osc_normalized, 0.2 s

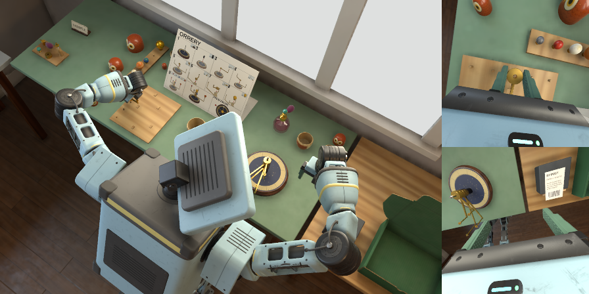R 447 -340 301, -1 0 -100, 0 -100 0, 110. L 462 586 55, 1 45 -89, 100 -1 1, 31. Base. Camera -224 -368 1635, 40 25 -88, 57 -82 2

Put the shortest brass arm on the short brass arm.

[0.000, 0.000, 0.000, 0.000, 0.000, 0.000, -1.00, 0.001, 0.000, 0.040, 0.000, 0.000, 0.000, 0.99, 0.000, 0.000, 0.000]
